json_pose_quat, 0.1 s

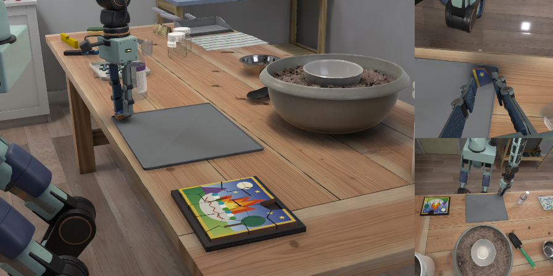R 290 280 42, 1 0 -100, -56 83 0, 33. Base. Camera 358 -1178 510, 9 93 -37, 99 -11 -3
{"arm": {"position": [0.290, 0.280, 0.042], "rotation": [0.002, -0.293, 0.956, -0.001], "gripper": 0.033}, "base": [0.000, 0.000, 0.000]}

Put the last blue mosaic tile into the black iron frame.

{"arm": {"position": [0.295, 0.269, 0.053], "rotation": [0.002, -0.305, 0.952, -0.001], "gripper": 0.026}}
